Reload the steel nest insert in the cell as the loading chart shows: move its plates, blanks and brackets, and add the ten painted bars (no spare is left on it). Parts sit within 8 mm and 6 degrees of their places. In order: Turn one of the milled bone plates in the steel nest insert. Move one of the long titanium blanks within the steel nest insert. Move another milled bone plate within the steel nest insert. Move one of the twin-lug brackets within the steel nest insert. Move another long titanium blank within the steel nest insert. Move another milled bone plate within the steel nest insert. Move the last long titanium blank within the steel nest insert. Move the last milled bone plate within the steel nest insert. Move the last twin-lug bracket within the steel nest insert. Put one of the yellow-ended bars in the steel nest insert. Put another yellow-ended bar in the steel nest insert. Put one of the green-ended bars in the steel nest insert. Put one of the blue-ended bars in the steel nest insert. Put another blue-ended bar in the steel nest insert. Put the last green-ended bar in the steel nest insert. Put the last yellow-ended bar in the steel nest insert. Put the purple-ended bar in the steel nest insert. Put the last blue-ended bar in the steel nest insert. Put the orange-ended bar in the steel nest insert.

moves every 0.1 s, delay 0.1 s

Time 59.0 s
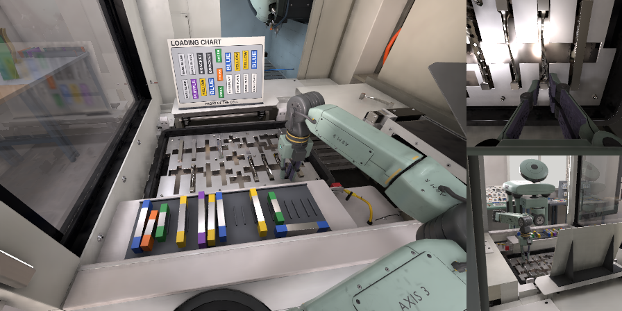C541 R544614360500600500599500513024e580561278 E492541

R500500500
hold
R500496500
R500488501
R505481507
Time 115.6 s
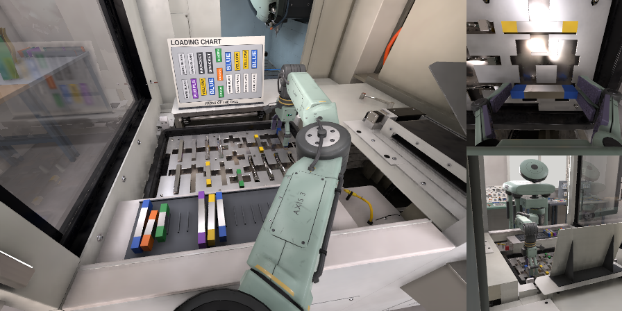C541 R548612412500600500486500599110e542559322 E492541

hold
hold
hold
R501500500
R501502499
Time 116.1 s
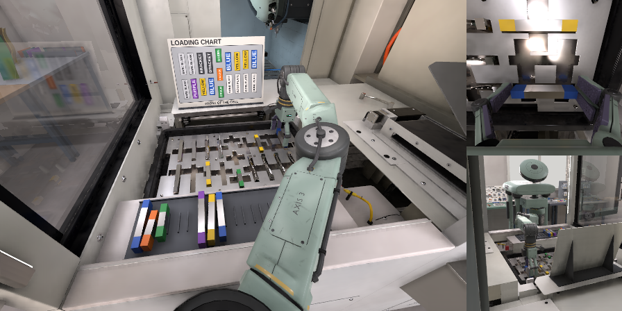C541 R548612412500600500486500599110e542559322 E492541

R501504499
R500505500
R500505500
R500505500
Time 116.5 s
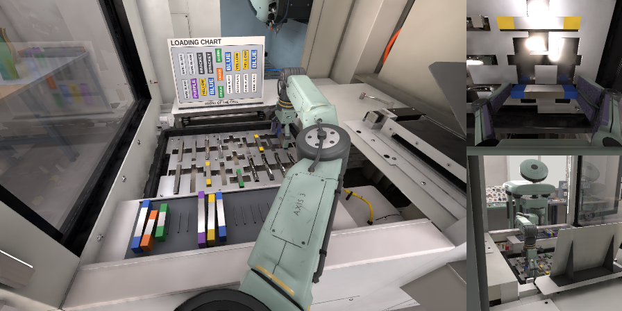C541 R548614412500600500486500599110e543560322 E492541

R500505500
R500506500
R500506500
hold
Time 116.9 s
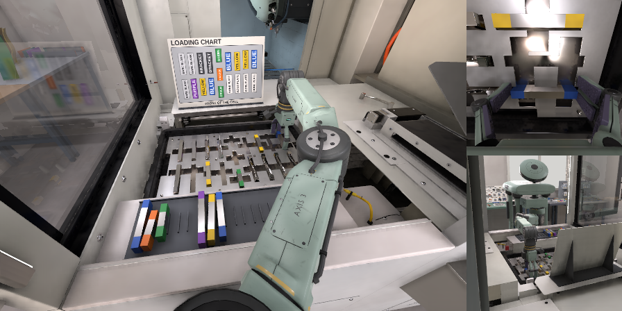C541 R548617412500600500486500599110e544561322 E492541

hold
R500501500500499501514
hold
R500501500500500500500
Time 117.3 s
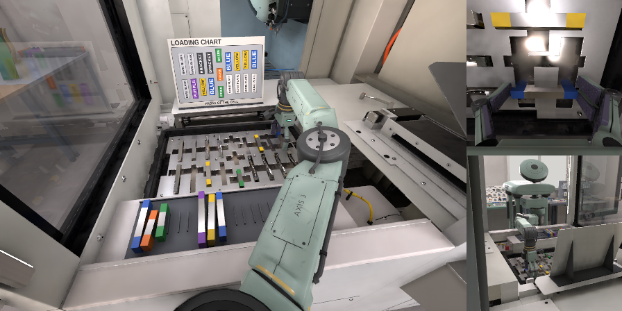C541 R548617412500600500486500599116e544561322 E492541

hold
R500499500
R499492498
R497484494
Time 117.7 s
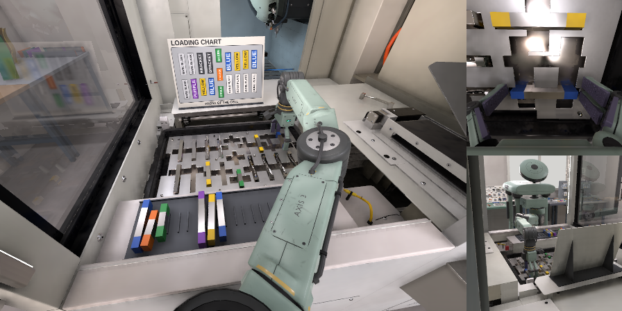C541 R548616412500600500486500599120e544560322 E492541

R492475484
R487471473
R481470463
R478474457
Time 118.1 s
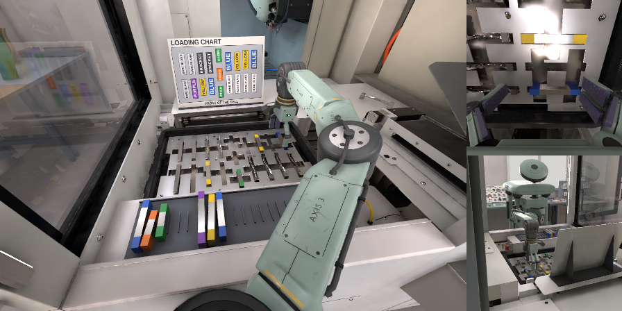C541 R541604400501600501486499599120e553551312 E492541

R477478454
R475480452e523485466
R475482452e522495470
R475484452e520500473
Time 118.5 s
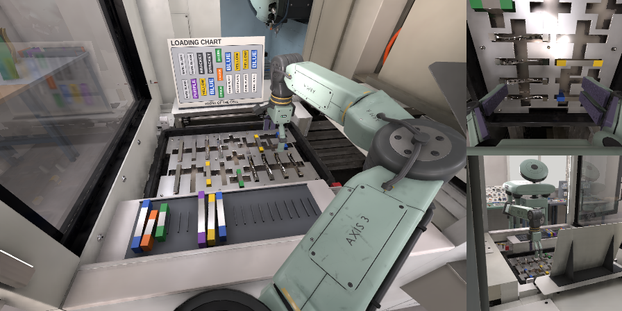C541 R532596382501600501486499599120e564544297 E492541

R476485452e516498474
R475486451
R474488452e511495476
R474489450e513504480
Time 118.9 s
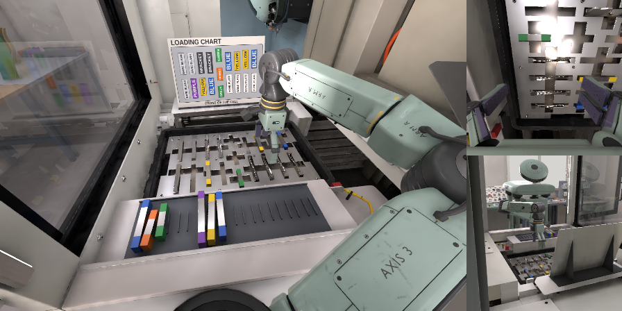C541 R522590361501600501486499599120e570541285 E492541

R475490451e511504481
R475490452
R474491450
R474492450
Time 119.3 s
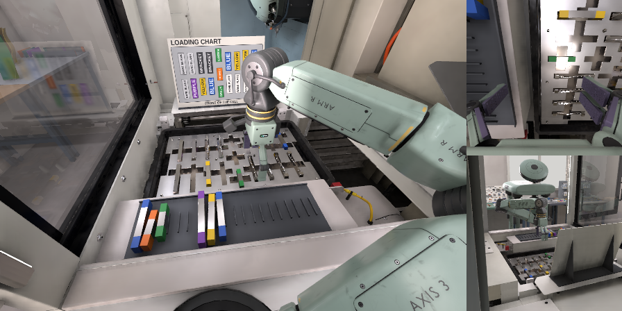C541 R512586341501600501486499599120e574541276 E492541

R474493449e506504490
R474494450e506508495
R475497453
R476499454
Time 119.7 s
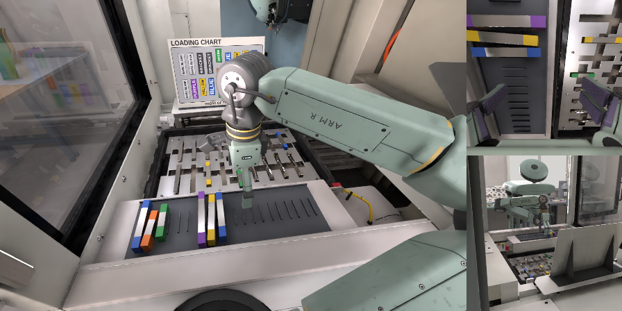C541 R500584317501600501486499599120e575541271 E492541

R481502463
R487505476
R493505488
R497502495
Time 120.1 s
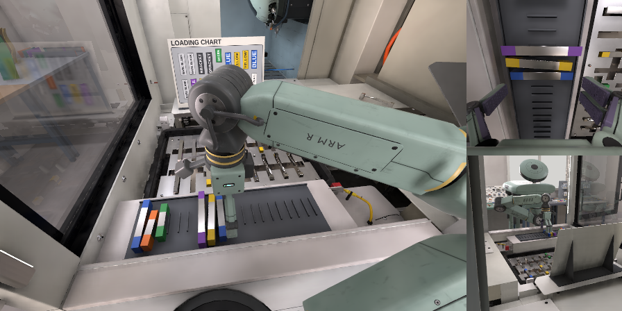C541 R495586308501600501486499599120e575540269 E492541

R499500499
hold
hold
hold
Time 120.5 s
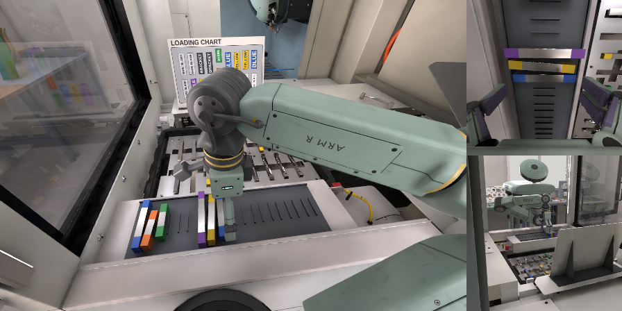C541 R495586308500600500486500599120e575540269 E492541

R499504501
R498508501
R498508501
R499506500
R500505500
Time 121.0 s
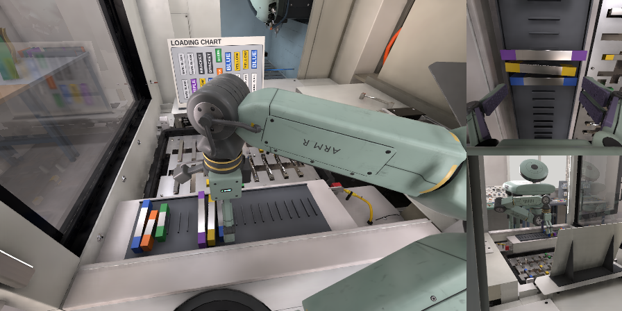C541 R494588308500600500486500599120e575541270 E492541

R500505500
R500504500
hold
hold
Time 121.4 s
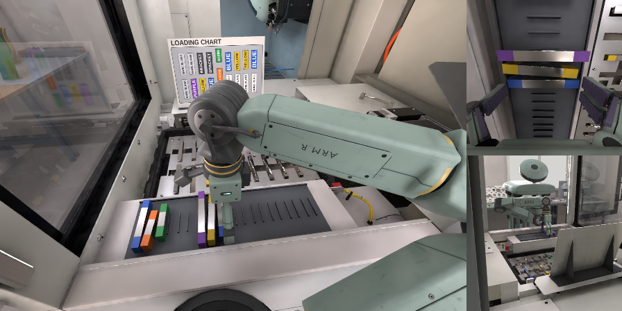C541 R494590308500600500486500599120e576541271 E492541

hold
R500499500500500500460
R500499500500500500460
R500500500500500500460
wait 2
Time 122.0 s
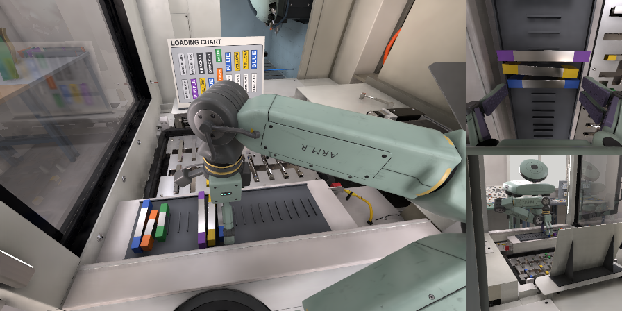C541 R494590308500600500486500599120e576541271 E492541

hold
hold
R500500500500500500460
R500500500500500500490
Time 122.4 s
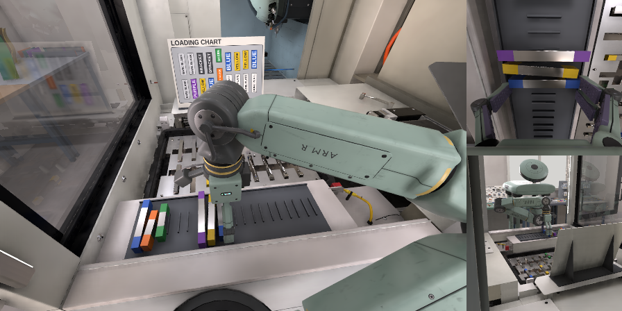C541 R494590308500600500486500599110e576541271 E492541

R500500500500500500490
R500495500500500500490
R500487500
R500477505
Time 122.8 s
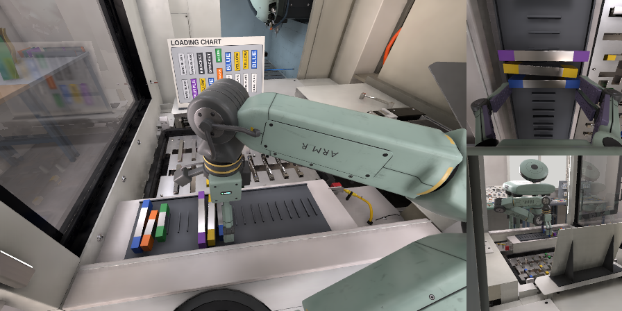C541 R494588308500600500486500599110e575540270 E492541

R500469514e494496514
R499472527e491501526
R498485540e489501530
R498498549
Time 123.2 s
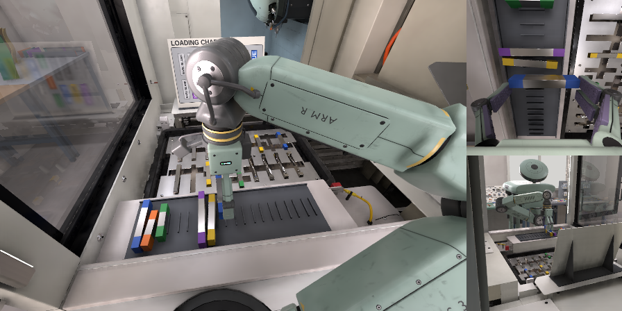C541 R494577319500600499486501599110e572540279 E492541

R498508551
R499515549
R499520548
R498524547
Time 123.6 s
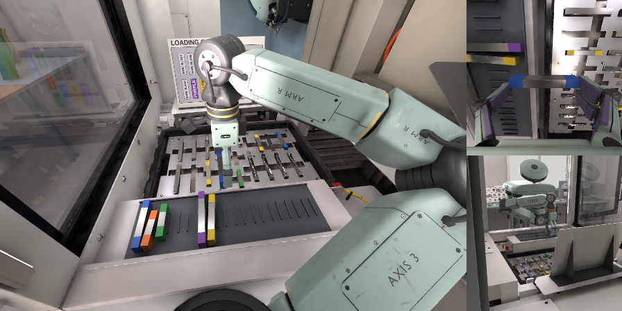C541 R493583340500600499486501599110e566542291 E492541

R498528545
R499531543
R499534539
R499538533
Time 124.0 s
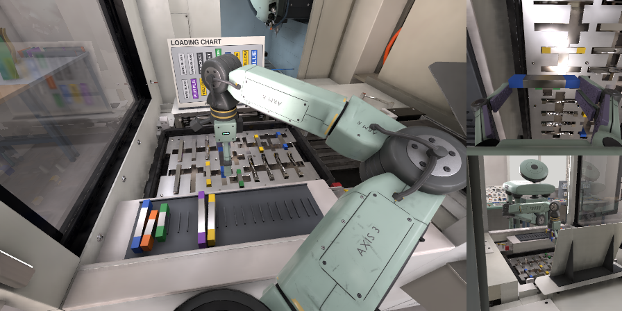C541 R493598360500600499486501599110e562548302 E492541

R499540525
R500536517
R500527508
R500517502
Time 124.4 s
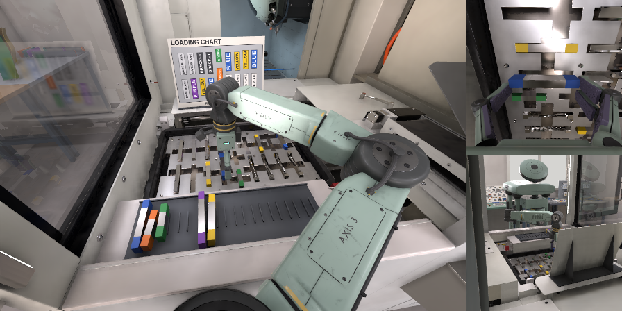C541 R492610366500600499486501599110e560556307 E492541

hold
hold
R500500500
R500500500
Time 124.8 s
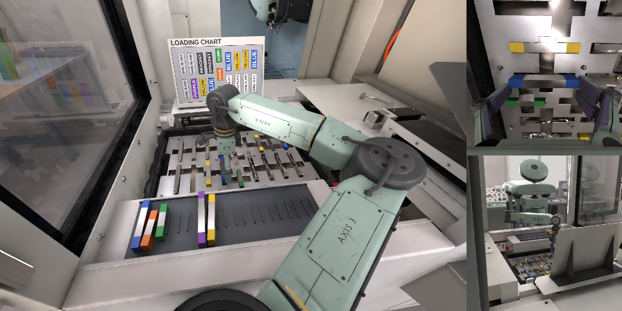C541 R492612366500600500486500599110e561557307 E492541

R500500500
R500501500
R500503500
R500505500
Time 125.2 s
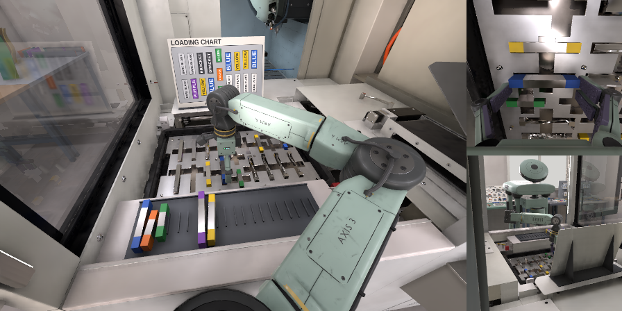C541 R492613366500600500486500599110e561557307 E492541

R500505500
R500505500
R500505500
R500506500
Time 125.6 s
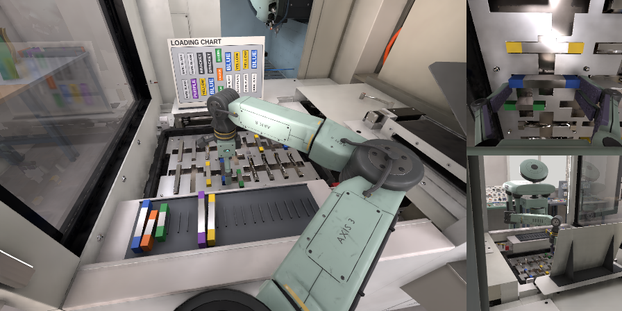C541 R492616366500600500486500599110e561558307 E492541

R500506500
R500505500
hold
hold
R500500500
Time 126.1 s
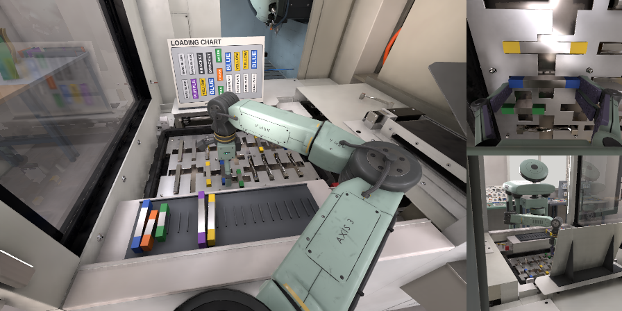C541 R492617366500600500486500599110e561559307 E492541

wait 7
R500500500500500500514
hold
hold
hold
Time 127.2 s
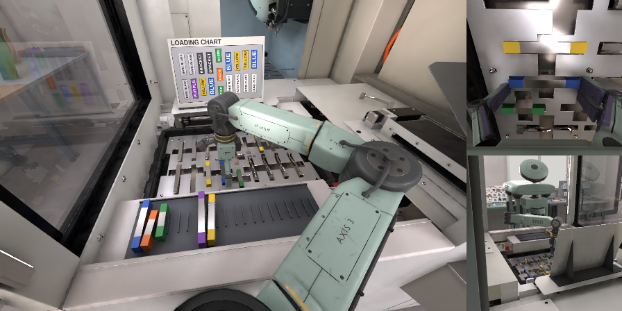C541 R492617366500600500486500599120e561559307 E492541

hold
R500497500
R500493500
R500489500
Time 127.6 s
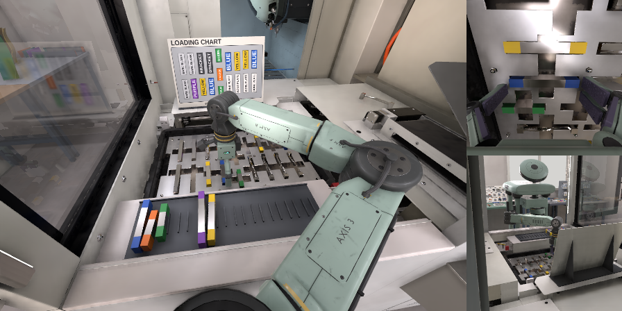C541 R492616366500600500486500599120e561558307 E492541

R500486500
R500489500
hold
hold
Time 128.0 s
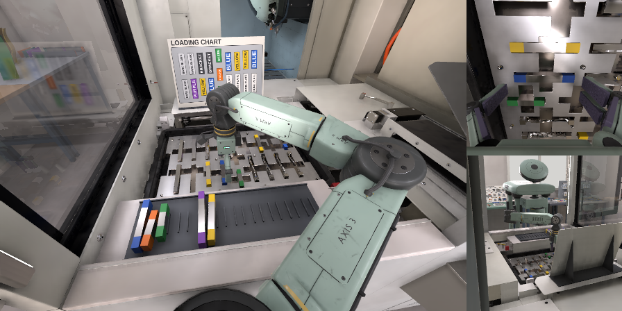C541 R492612366500600500486500599120e561556307 E492541

R500491499500500500473
R499480498
R497467493
R494460487
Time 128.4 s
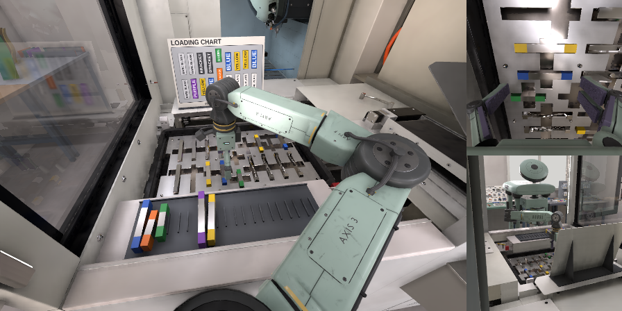C541 R492604364500600500486500599109e560552306 E492541

R490458478
R486461470
R482466463
R480472459
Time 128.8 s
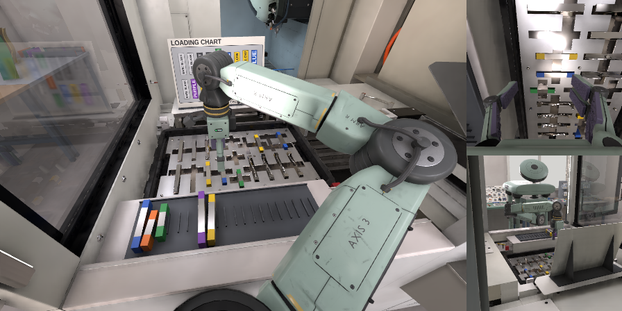C541 R486587353500600501486499599093e559543302 E492541

R478479456
R478484454
R477488453
R477492451e496499504
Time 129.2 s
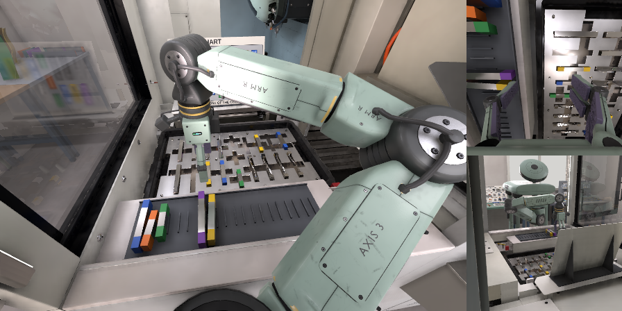C541 R476579331500600501486499599093e558537298 E492541

R476496450e494502509
R476500452e492498508
R478503455e489503514
R480507458e488504516
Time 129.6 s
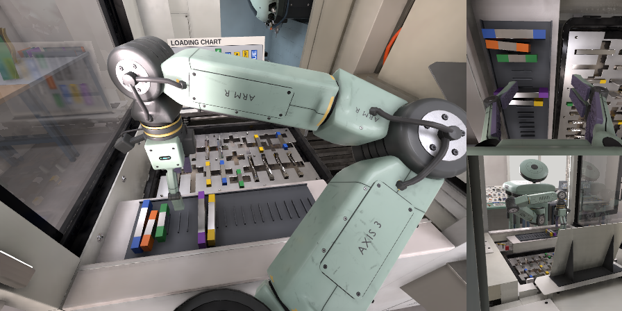C541 R467579313500600501486499599093e555537302 E492541

R485511470
R490512480
R495508490
hold
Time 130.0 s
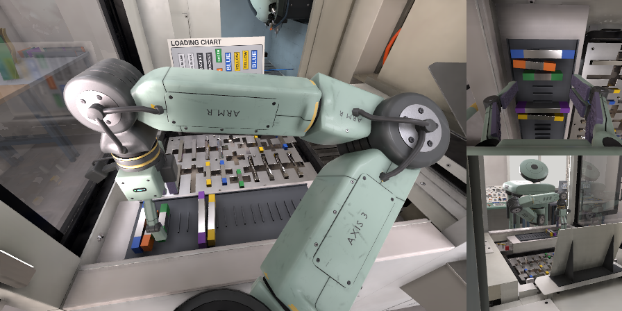C541 R463583304500600501486499599093e552536305 E492541

R500500500
hold
hold
R500504500e500506504
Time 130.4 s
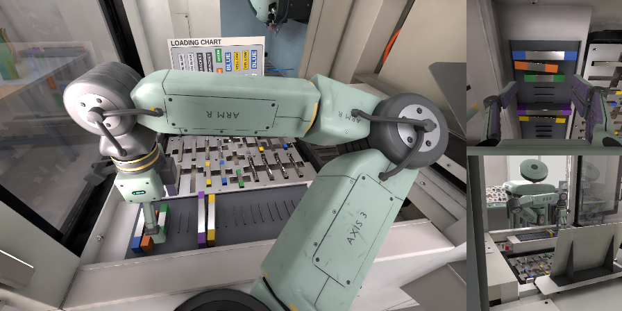C541 R463583304500600500486500599093e552536305 E492541

R499508500e499512509
R499509500e498514511
R499507501e498512509
R500506500e499508505
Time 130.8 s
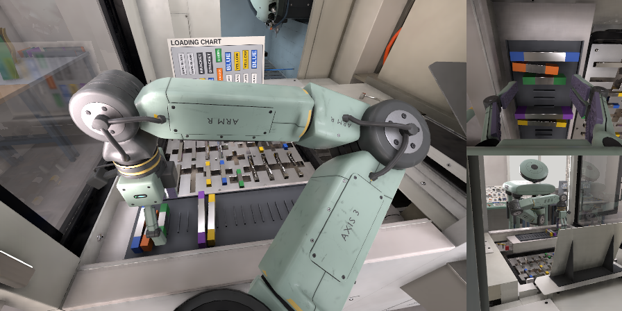C541 R462586304500600500486500599093e551541309 E492541

R500505500
R500503500
hold
hold
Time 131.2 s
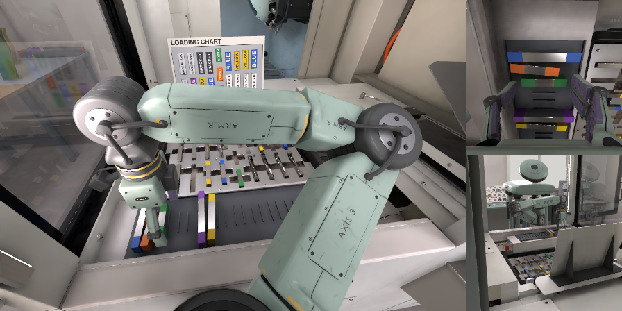C541 R462587304500600500486500599093e551542309 E492541

R500500500500500500460
R500500500500500500460
R500500500500500500460
R500500500500500500460
R500500500500500500460
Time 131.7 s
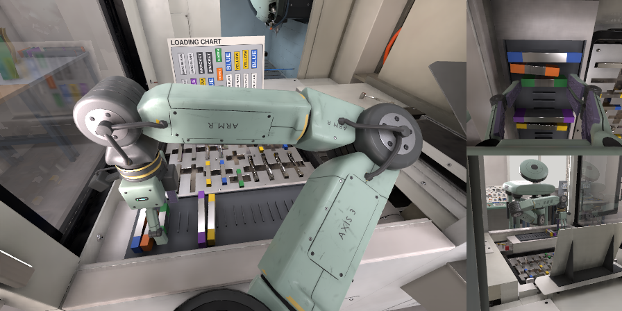C541 R462587304500600500486500599077e551542309 E492541

R500500500500500500490
R500500500500500500490
R500500500500500500490
R500499500
R500491500
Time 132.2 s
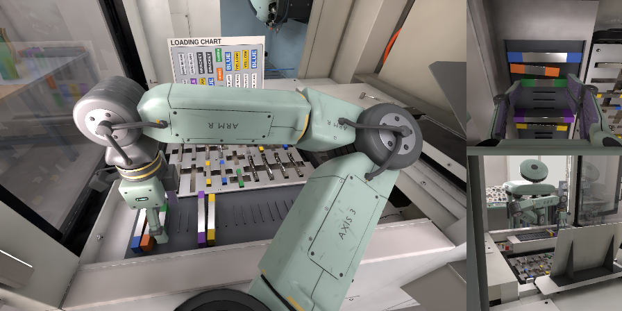C541 R462587304500600500486500599077e551542309 E492541

R501482503
R506479518
R512482534
R515491545
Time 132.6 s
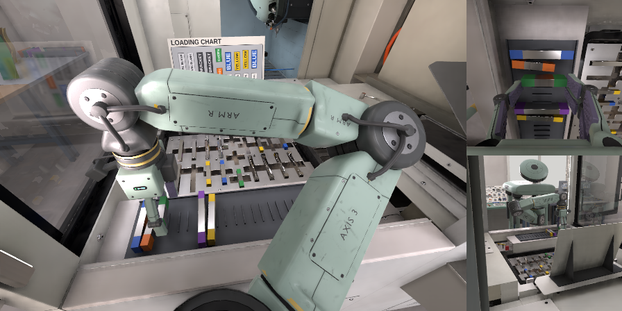C541 R464580309500600500486500599077e552542308 E492541

R517499551
R517504552e506512501
R518507552e506500495
R517509552e505498495
